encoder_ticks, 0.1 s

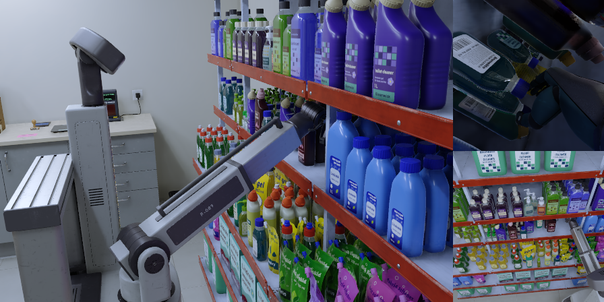R joints -16 117 195 22 -36 -105, 837 255 495, 98 -14 -15, 14 99 -1, 50, tips 15 15 122, 21 80 123, 4 80 123, -12 81 120, -28 82 106. Torso joints 513. Base. Camera 35 -1159 832, 21 94 -27, 97 -23 -4
1861,3375,195,2302,1638,850,50,15,15,122,21,80,123,4,80,123,-12,81,120,-28,82,106,513,0,0,2048

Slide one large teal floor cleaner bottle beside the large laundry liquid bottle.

1858,3373,196,2273,1653,872,52,15,14,122,21,81,123,4,81,123,-12,82,120,-28,83,106,513,0,0,2048
